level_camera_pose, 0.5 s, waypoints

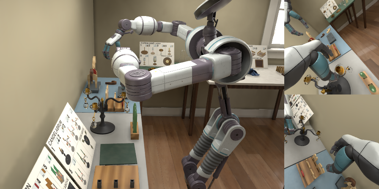R -198 481 1920, 1 100 -1, -81 0 -59, 50, tips 21 23 153, 30 93 154, 6 93 155. L -96 587 1606, -8 100 -5, 4 -5 -100, 78, tips 22 -9 153, 34 -107 154, 9 -108 155. Base. Camera 1653, 2 37 93, 100 -4 0
R450620730501600499419500441050t500500500i500500500m500500500 L476647652492600495504495400078t500500500i500500500m500500500 B500500500

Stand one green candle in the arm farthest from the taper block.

R450620730501600500419501441050t500499500m500501500 L495659637499600500447500415078t500499500i500501500
